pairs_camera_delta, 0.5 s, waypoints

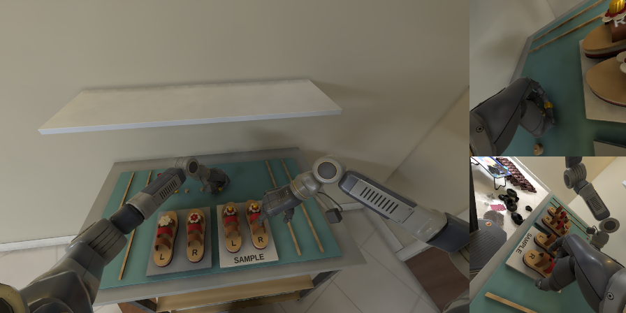R 119 200 564, 0 73 68, -99 8 -8, 43, tips 15 7 125, 15 87 125, 7 43 74, -10 40 66, -22 39 59. L -65 147 803, 0 73 68, -80 41 -44, 4, tips 18 -33 106, 19 -59 108, 7 -44 63, -10 -41 57, -22 -41 52. Base. Camera 669, 0 -73 -68

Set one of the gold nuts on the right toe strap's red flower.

R: position x=+0 y=+0 z=-1 rotation rx=+0.3 ry=+0.0 rz=-0.2 grip=+1 thumb thumb_x=+0 thumb_y=-1 thumb_z=+0 middle middle_x=+0 middle_y=+0 middle_z=+0 ring ring_x=+0 ring_y=+0 ring_z=+0 little little_x=+0 little_y=+0 little_z=+0 | L: position x=-16 y=-13 z=-64 rotation rx=+0.1 ry=+4.8 rz=+4.5 grip=-4 thumb thumb_x=+1 thumb_y=-3 thumb_z=-2 index index_x=+1 index_y=+4 index_z=-2 middle middle_x=+0 middle_y=-1 middle_z=-1 ring ring_x=+0 ring_y=-1 ring_z=-1 little little_x=+0 little_y=+0 little_z=+0 | base forward=+0 left=+0 turn_left=+0.0
